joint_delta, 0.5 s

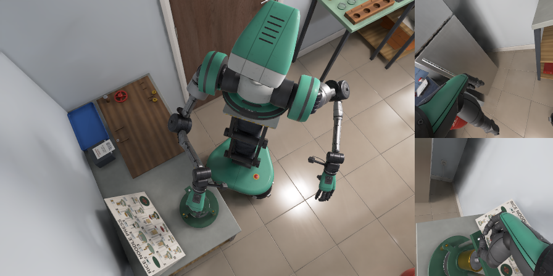R joints 44 21 -43 97 21 -86 39, 548 -78 276, 0 -1 -100, 100 5 0, 3, tips 18 33 107, 19 58 108, 6 44 67, -10 41 60, -22 40 54. L joints -57 25 36 126 44 -46 0, 226 441 121, -1 -1 -100, -98 -18 2, 96, tips 15 12 123, 21 -101 126, 4 -106 126, -13 -107 122, -28 -104 102. Torso joints 439. Base. Camera 711 93 1609, -34 -18 -92, -35 93 -5

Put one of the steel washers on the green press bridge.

R505508491493508511504497t500502499i500497499m500500499r500500500l500500500 Lt500500500i500496499m500500500l500500500 B500500500
